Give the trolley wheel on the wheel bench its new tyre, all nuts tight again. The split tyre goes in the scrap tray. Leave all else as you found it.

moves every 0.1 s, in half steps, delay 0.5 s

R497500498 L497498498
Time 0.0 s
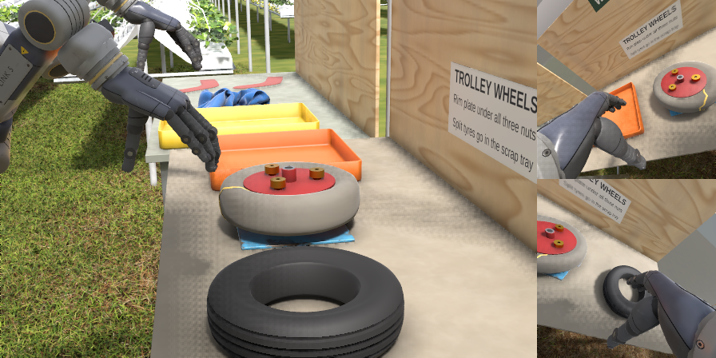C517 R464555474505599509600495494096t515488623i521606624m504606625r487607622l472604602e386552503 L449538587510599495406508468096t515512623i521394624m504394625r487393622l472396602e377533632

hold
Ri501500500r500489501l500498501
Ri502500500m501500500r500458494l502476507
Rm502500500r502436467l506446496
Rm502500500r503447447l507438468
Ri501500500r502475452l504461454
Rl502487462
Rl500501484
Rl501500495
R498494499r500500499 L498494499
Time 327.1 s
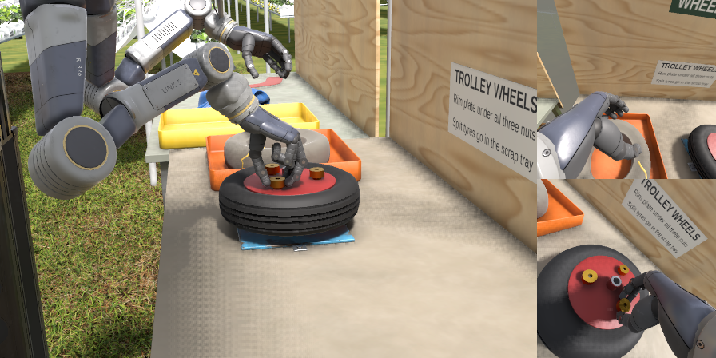C517 R501581537501600502597499524022t514528624i525564625m506565626r491542557l478541551e433551466 L499548644530573439408506462065t515493624i521413625m504413626r487413622l472411609e405558633

R499500502500414500500i500502500r499500503l500499503e566434490
R494500506502412501500i500501500r500500502l501500502
R488500509502410501500r500500502
R489502510499400502500m502509502r500500502l501500502
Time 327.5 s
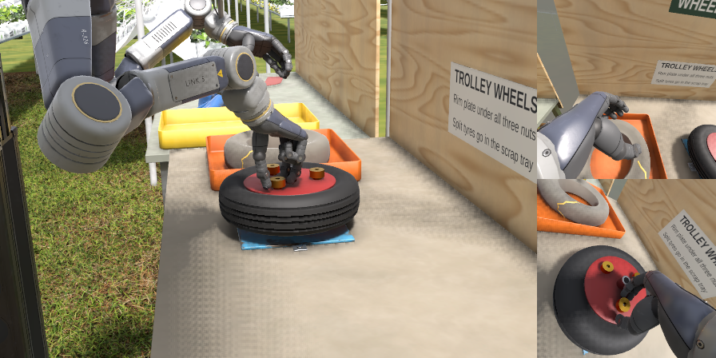C517 R501581536500600500565500576035t514521624i524570625m506572625r491540559l478540553e442537451 L499548643530573439408506462065t515493624i521413625m504413626r487413622l472411609e405558633

R491504507499388502500m502510503r500500502l500500502
R496502502499382502500m501503501e589478581
R498502499500380500500m500499500
R499500497500380500500e579466598
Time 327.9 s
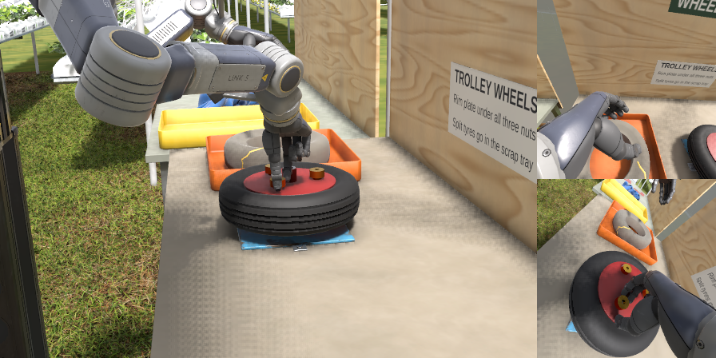C517 R502581535501600500514500599033t515521624i524573625m505565623r490540563l478539557e456521447 L499548643530573439408506462065t515493624i521413625m504413626r487413622l472411609e405558633

R498500499498380499500
R497500501498380499500t500509500i500492500m500491500e553466599
R496500500498382499500t500503500i500499500m500498500
R498500499500398500500t501513497i499495499m499494498r500501498l500500499e526472569
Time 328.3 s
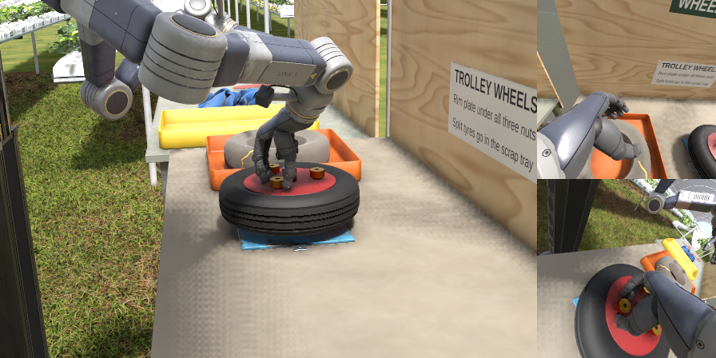C517 R501581537500600500439500579038t515521624i524573625m507575626r490540565l479539559e472518460 L499548644530573439408506462065t515493624i521413625m504413626r487413622l472411609e405558633

R498500499500424500500t500503500i500496500m500494500r500500501l501500500
R498500496500468500500t499499500i500497500m500495500r500500501
R498500496500518500500t499495501i500498501m500502501l500500501
R498500496500566500500t500506499i500499500m500498499e488516465
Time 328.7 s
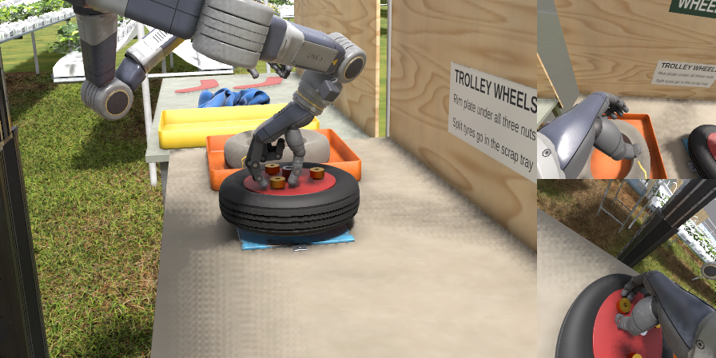C517 R501582537500600500400500500034t515522624i524571625m507571625r490540566l479539559e487512480 L499548643530573439408506462065t515493624i521413625m504413626r487413622l472411609e405558633

R499500497500598500500t501517495i499493498m500492496r500500497l500500498
R499498497501614498500t502528491i498488496m499486495e466528420
R497498498501618498500t503524492r500500497
R497498498502620501500t503526491i498487496m499487495r500500497l501501497e441532404
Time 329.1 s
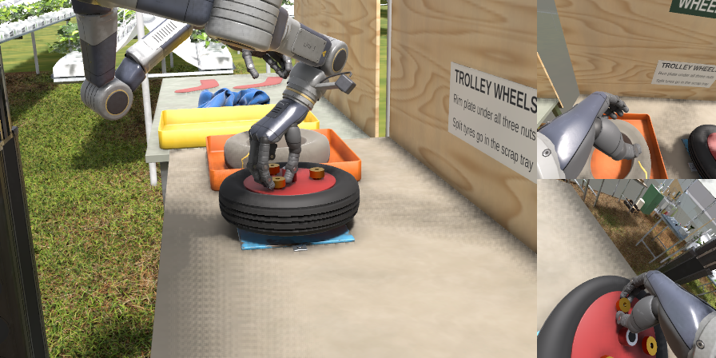C517 R501582537500600500413500450024t516526624i524566625m506565626r490540566l479539559e490507490 L499548644530573439408506462065t515493624i521413625m504413626r487413622l472411609e405558632

R497496498502620501500t503527489m500487494r500500497
R496496500500618500500t503524491i499488496m500488495e419528410
R496496500500618500500t503527489i499487495m500487494r500500497l500500498
R495496501502612501500l500500498e420514434
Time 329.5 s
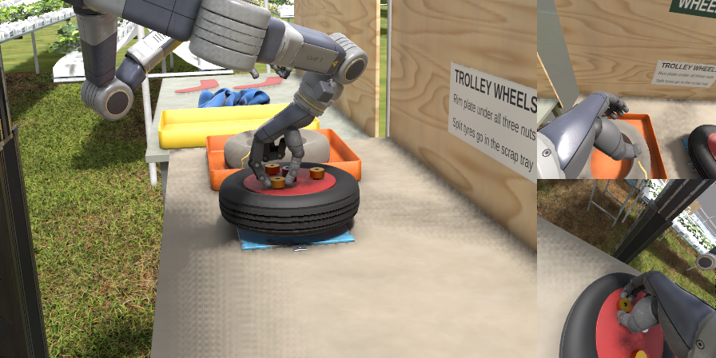C517 R501582537501600500402501521020t515530623i523565625m506564625r490540564l479539558e486512478 L499548644530573439408506462065t515493624i521413625m504413626r487413622l472411609e405558633

R496494502501600498500i498487496r500501497l500500498
R497496501500592500500l500501498e435530473
R502496501500592500500e432552490
R504498500500592500500t511527490i498490497m497485493r500501498l500501498
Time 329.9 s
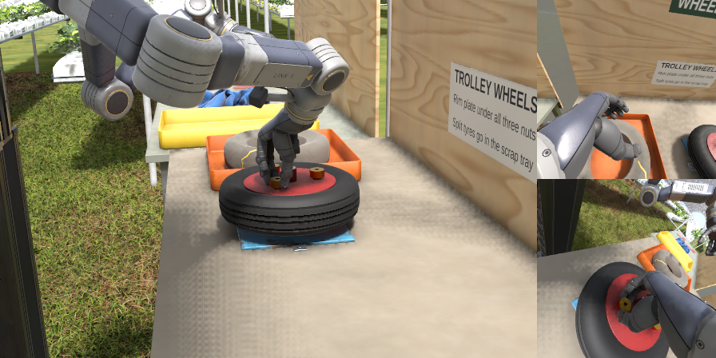C517 R501582537500600500446501584019t515530624i523565625m506564625r490540561l479540555e470519458 L499548643530573439408506462065t515493624i521413625m504413626r487413622l472411609e405558633

R510500499497594501500
R504502498496594502500t507525490m499481491r499501499e439592557
R499502497498596499500
R498502496498584499500t500526489m500484492r499502500
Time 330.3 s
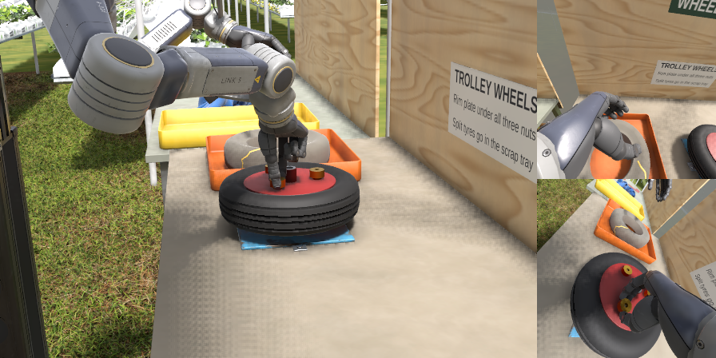C517 R500581537500600501528499596018t509531623i524562624m509566626r490541558l479541552e454524447 L499548643530573439408507462065t515493624i521413625m504413626r487413622l472411609e405558633

R497502498497566501500
R497502498497540501500t498520493i498493498m499487494r500501499
Rt498516495i498495498m499488495
hold
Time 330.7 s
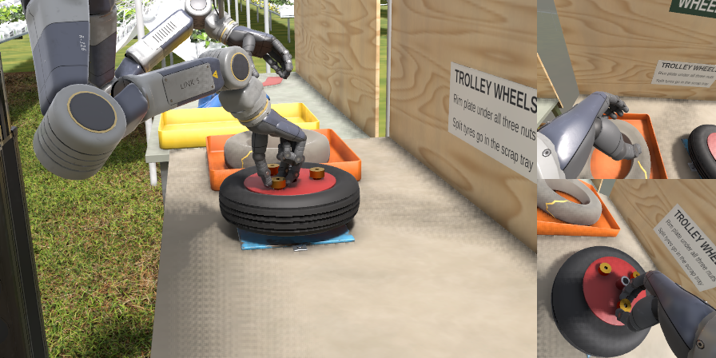C517 R501581537500600501577500564017t519531624i524562625m505564625r490541556l478541551e440539453 L499548643530573439408506462065t515493624i521413625m504413626r487413622l472411609e405558633

Rt499519493i499493497m500486493
Rt499518494i499493498m500487494
R498502496500496500500t499508498i500497499m500495498
R498502496500490500500t500499500i500501500m499500500
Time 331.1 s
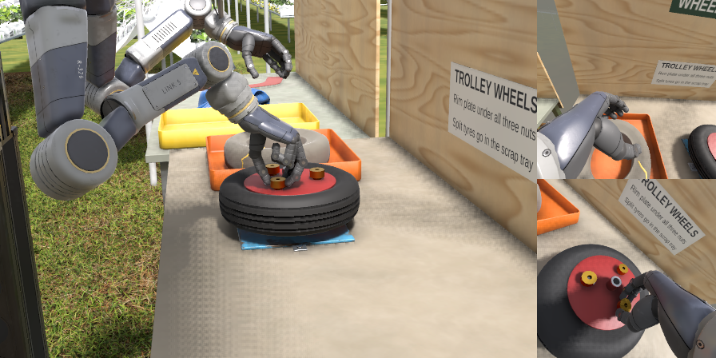C517 R501581537500600501598499518018t518531623i524563625m506565626r490543556l478541551e433552468 L499548644530573439408506462065t515493624i521413625m504413626r487413622l472411609e405558633

R498500496500478500500t500498500i500502500m500502500
R498500496500464500500t500497500i499503500m500503500
R499498497500440500500t499496500i499504500m500504500
R501498498500416500500t498493501i500507501m500506500r500499504l500500502
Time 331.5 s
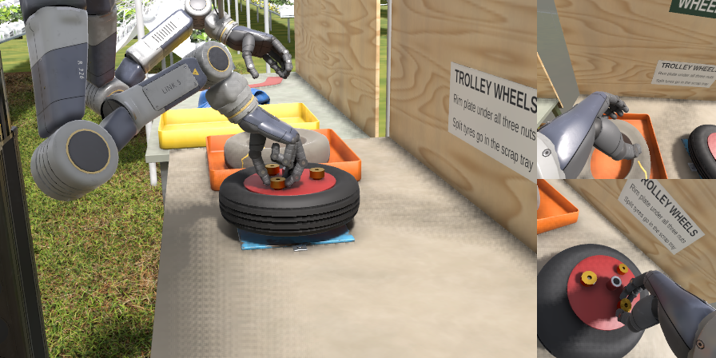C517 R501582537500600500598500519018t518531623i524563624m506565625r490543556l478541551e433552468 L499548644530573439408506462065t515493624i521413625m504413626r487413622l472411609e405558633

R500496500500408500500t498494501m501504500l500499503
R500496500500408500500t498496501i501503501r500498507l501498506
R498498503503410499500t498505500i501497500m501494499r500498508l501498507
R498498503503412499500m501495500r500499506
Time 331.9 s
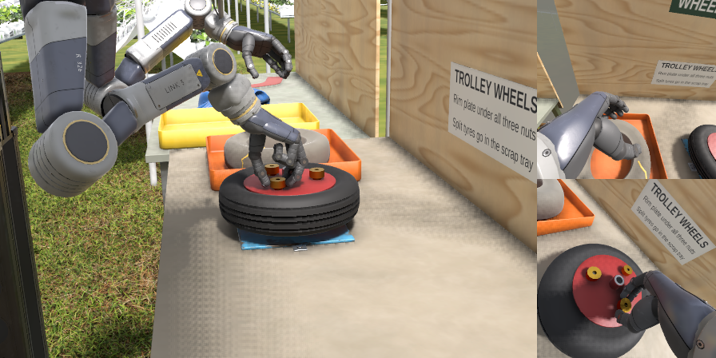C517 R500582537500600500592500539024t518528624i523566624m505568626r490543556l478541551e434549463 L499548643530573439408506462065t515493624i521413625m504413626r487413622l472411609e405558633

R491500507502414501500t499506500i500495500m501496500
R490500506502426501500t500505500i499500500m501503501l500500501
R487502506501446503500t500504500
R487500506499492502500t500503499i499496499m501500500
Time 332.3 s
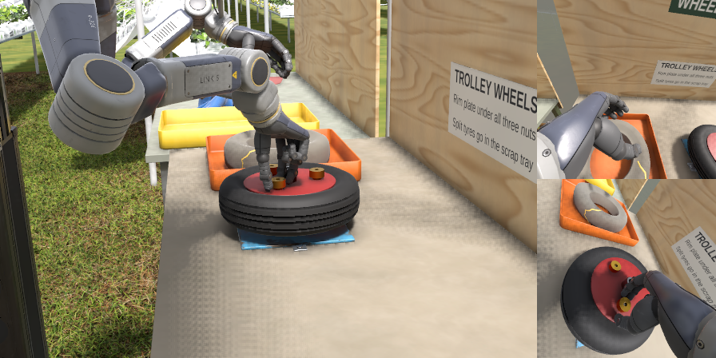C517 R501582536500600499547501588034t516522625i524572625m505571625r490541561l479540555e448530448 L499548643530573439408506462065t515493624i521413625m504413626r487413622l472411609e405558633

R488500505499536502500t501513496i499491498m500495498r500500498l500500498
R490500501499566502500t503524491i499487497m499489496r500500497l501500497e457518482
R493500500499584502500t506529488i499486496m499486494e442540489
R496502502501590503500i499488496r500500497l501501497
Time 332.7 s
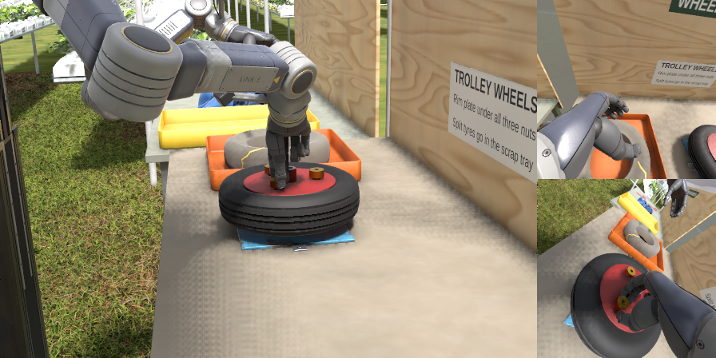C517 R502581536501600501497500600022t515528625i524570626m505562624r490540566l479539559e459521449 L499548643530573439408506462065t515493624i521413625m504413626r487413622l472411609e405558633

R496502502500590504500t510527489i498487496m499484492r500500497e438572522
R493500503499594502500l500500498
R493500503500602500500t510527489r500500497l500500498
R493500503500594500500
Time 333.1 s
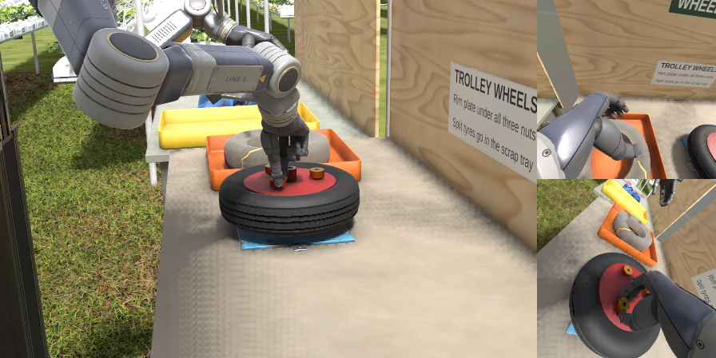C517 R501581536501600500513499599020t511530624i523566625m507564625r490540564l479539558e455522447 L499548643530573439408506462065t515493624i521413625m504413626r487413622l472411609e405558633

R495502501500578500500t513528489r500501497l500501498
R497502501500552500500
R495500504500524500500
Rt515527489r500501498l500501499
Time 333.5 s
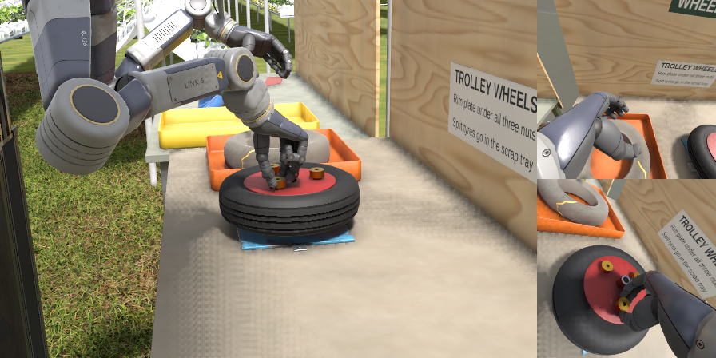C517 R501581536500600500578500563018t510531623i524565625m507563625r490540561l479540555e441537451 L499548643530573439408506462065t515493624i521413625m504413626r487413622l472411609e405558633

hold
Rt516527489l500501499
R495500504502500501500t509514496i498494498m499493497
R495500504502494501500t499500500i500499500m500499500r500499501l500499501
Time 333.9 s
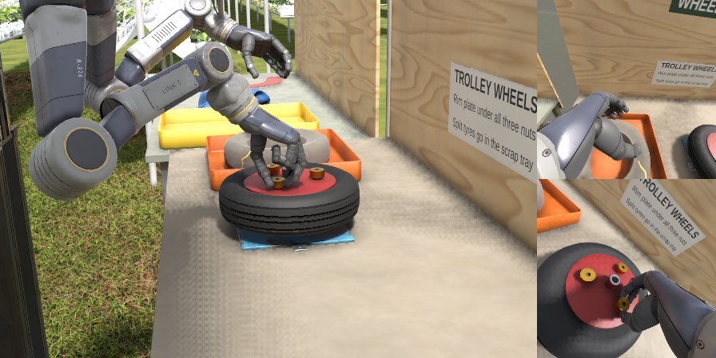C517 R501582536501600500598499520016t509532623i524565625m506562624r490541558l478541552e433551466 L499548643530573439408506462065t515493624i521413625m504413626r487413622l472411609e405558633

R495500504502484501500t500498500i500501500m500502500l500499501
R495500504500470500500t500497500i500503500m501503500
R496500502500454500500t501497500i500504500m500504500
R497498501500436500500t503492500i500507500m500506500r500500502l501500502
R498498499500426500500t507499501i499496500m500501500r500499509l501498507
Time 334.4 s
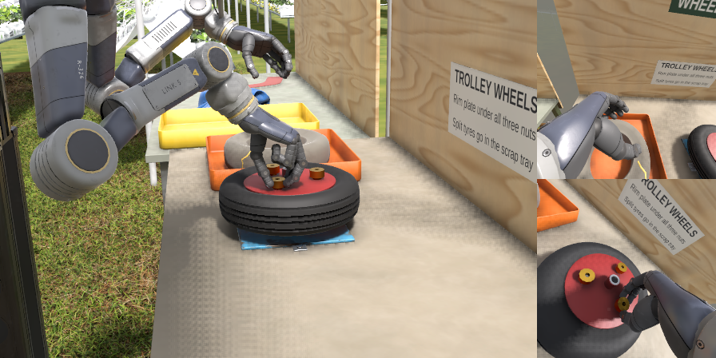C517 R501582536501600500598499520017t509532623i525565625m506562624r490542556l478542551e433552467 L499548643530573439408506462065t515493624i521413625m504413626r487413622l472411609e405558633

R499498497502422501500t506499501i499496500m500501501
R497498501502428501500t504499501m500501501r500500506
R498498499500438500500t501500500i500501500m500501500l500500502
Rt501511498i499495499m500495499r500501499l500501500
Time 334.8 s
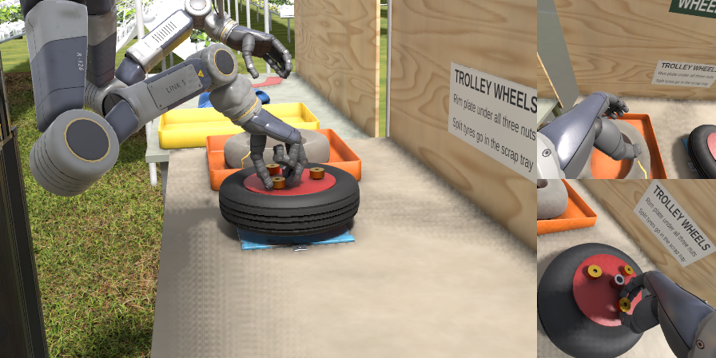C517 R501582537500600500591500542024t508529623i525568625m506567625r490541557l478541552e436547460 L499548643530573439408506462065t515493624i521413625m504413626r487413622l472411609e405558633

R495498501502512501500t502523493i498489497m500491497r500500497l501501498
R493500503502550501500t503530489i498484495m500488495
R495500501500570500500t504523492i498487496m500491496r500500497l501500497
R495498501500576500500t506524491i498487496m500490496r500500497
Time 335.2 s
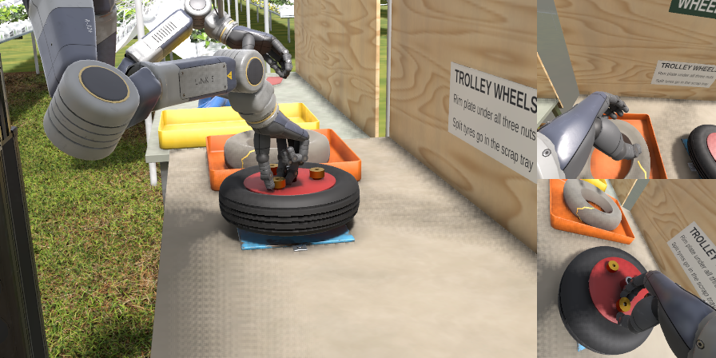C517 R501582536500600500555500584027t515526624i524567625m506569625r490540566l479539559e447530448 L499548643530573439408506462065t515493624i521413625m504413626r487413622l472411609e405558633

R496498502500580500500t509524491i498487496m500489496l500500498
R497498501500576500500t512524491i498487496r500500497l500500498
R497498501500568500500t515524491m499488495l500500498
R497498501498550499500t517524491r500500497l500501498
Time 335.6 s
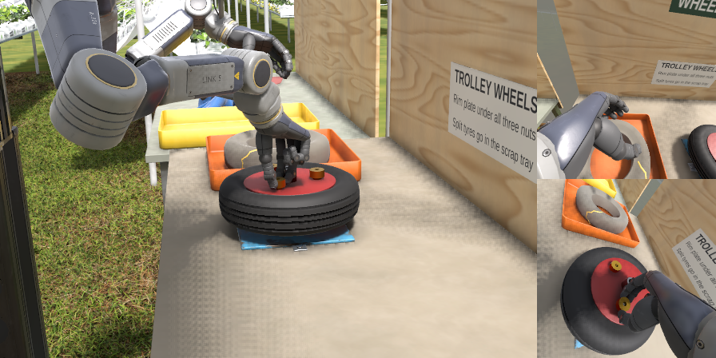C517 R501582536500600500557500582019t512531623i523566625m506565624r490540564l479540558e447530448 L499548643530573439408506462065t515493624i521413625m504413626r487413622l472411609e405558633

R499500497498524499500
Rt517525490m499486494r499501498l500501498
Rm500489496
hold
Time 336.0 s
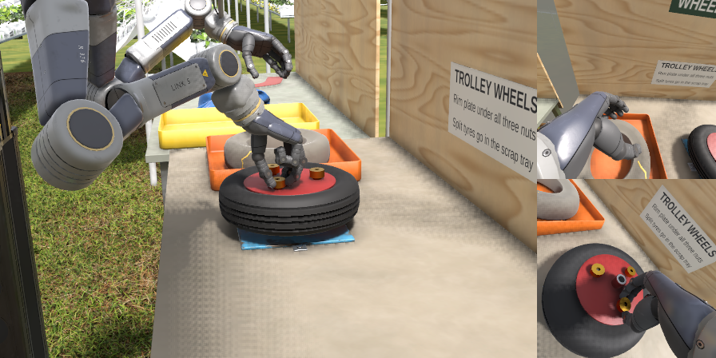C517 R500582537500600500589500545017t506533622i524565625m507565624r490540561l479540555e436546459 L499548643530573439408506462065t515493624i521413625m504413626r487413622l472411609e405558633

R496498502500502500500t507513496i498493498m500496498
R497498505500506500500t499500500i500499500m500501500r501499501l500500501
R497498505500508500500t499498500i500501500m500502500
R496496502500508500500t500497500i500502500m500503500
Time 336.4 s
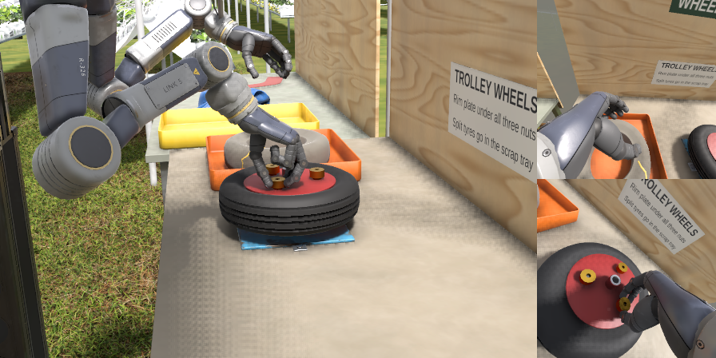C517 R500582536500600500598500519017t510532623i525565625m506564623r490540558l479541553e434551466 L499548643530573439408506462065t515493624i521413625m504413626r487413622l472411609e405558633

R496484502t501497500i500504500m500504500
R497468501t502491500i500508500m500509500r500500502l500500501
R511454490508500498500t503490501i500508500m500509501l500500502
R531444474523502497500t504489501i499508500m500509501r500499503
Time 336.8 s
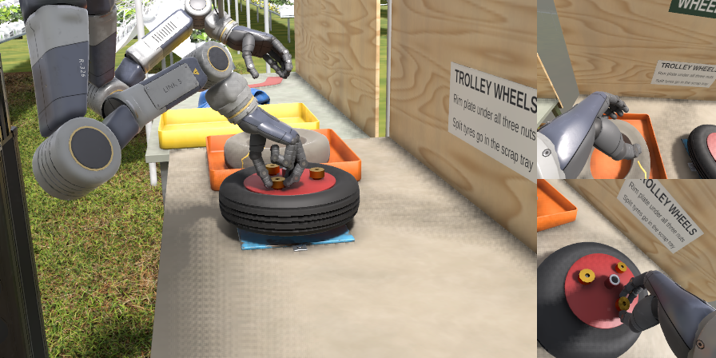C517 R501582536500600500598500518018t511532623i525566625m506564624r490541557l479541552e434552467 L499548643530573439408506462065t515493624i521413625m504413626r487413622l472411609e405558633

R554444460535500495500i499505500m500506501r499500504l501498503
R569450450545500494500t502494500i499505500m500505500l501498503
R578454444550502495500t501494500i499506500m500505500r499501504l500499504
R579454442551502493500r500500502l500500502e486480469
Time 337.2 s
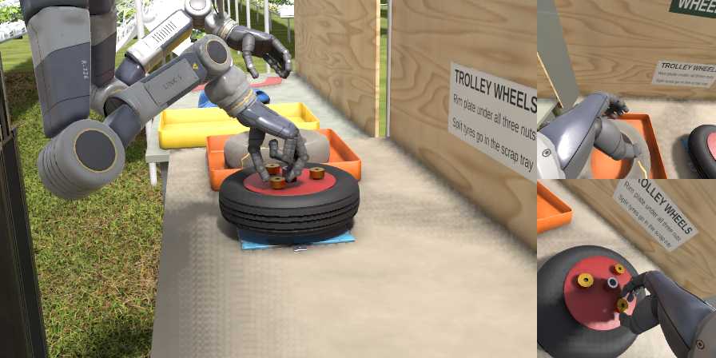C517 R500578537500600500599500513028t510526623i525570625m506569624r491540559l478541553e435553469 L499548643530573439408506462065t515493624i521413625m504413626r487413622l472411609e405558633

R576456447551502493500t501495500i500505500m500504500r500500502l500500502e496480472
R571460451548502494500
R557466459539502493500t500497500m500503500r500501501
R537476473526500495500
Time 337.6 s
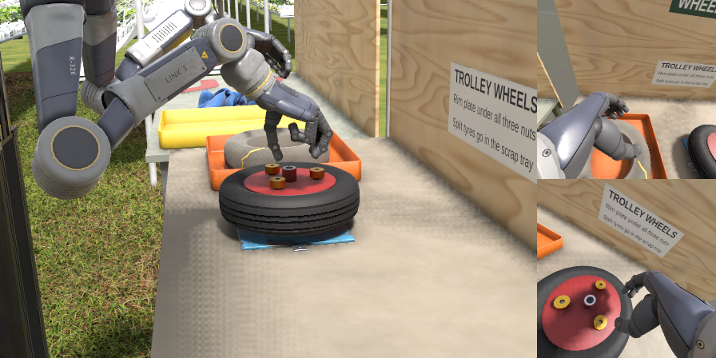C517 R511567530503597524599494512048t514516624i524578625m506579625r490539563l479539556e432550464 L499548643530573439408506462065t515493624i521413625m504413626r487413622l472411609e405558633

R520486486515500498500
R508492495
R499498502503500499500
R496500502
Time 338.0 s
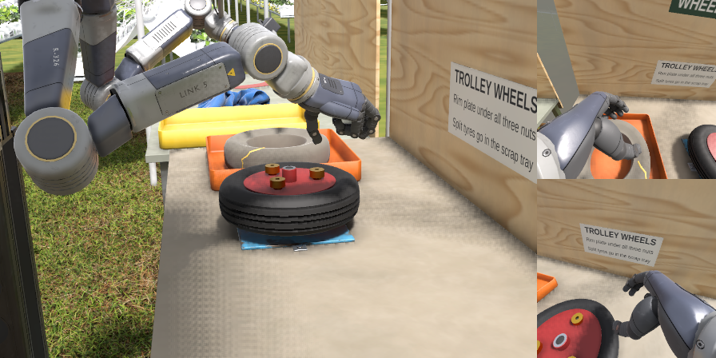C517 R527558521508584554599486508058t515510624i524584625m506583625r490540565l479539559e431546459 L499548643530573439408506462065t515493624i521413625m504413626r487413622l472411609e405558633

hold
hold
hold
hold
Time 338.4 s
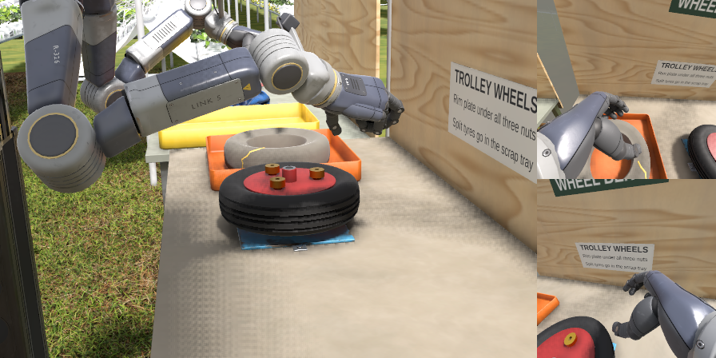C517 R535553516510573567598482505062t515508624i524585625m506585625r490540566l479539559e433546458 L499548643530573439408506462065t515493624i521413625m504413626r487413622l472411609e405558633

hold
hold
hold
hold
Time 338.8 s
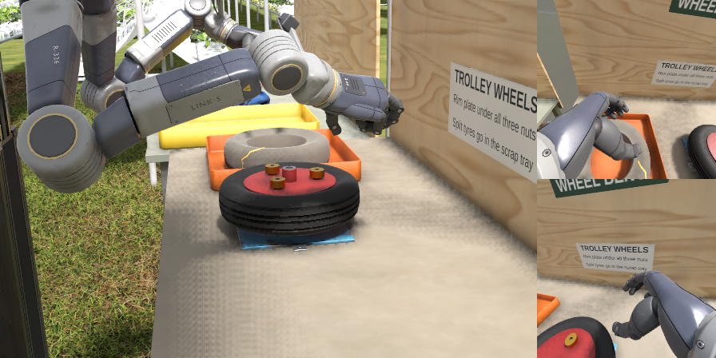C517 R535553516510573568598482505062t515508624i524585625m506585625r490540566l479539559e433546458 L499548643530573439408506462065t515493624i521413625m504413626r487413622l472411609e405558633

R498498499
hold
hold
hold
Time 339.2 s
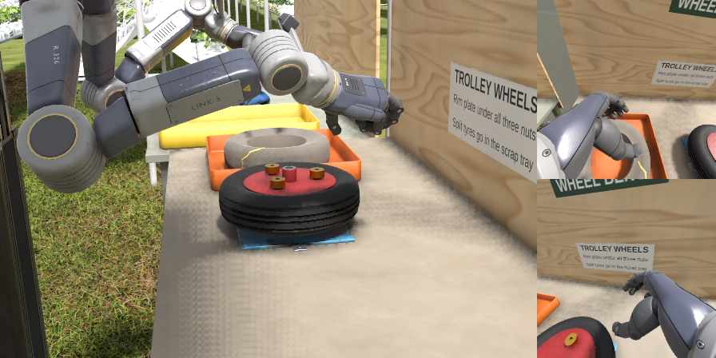C517 R535553516510573568598482505062t515508624i524585625m506585625r490540566l479539559e433546458 L499548643530573439408506462065t515493624i521413625m504413626r487413622l472411609e405558633

hold
hold
hold
hold
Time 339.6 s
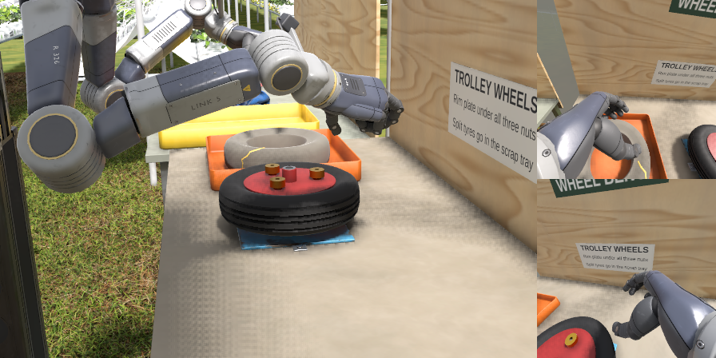C517 R535553516510573568598482505062t515508624i524585625m506585625r490540566l479539559e433546458 L499548643530573439408506462065t515493624i521413625m504413626r487413622l472411609e405558633

done
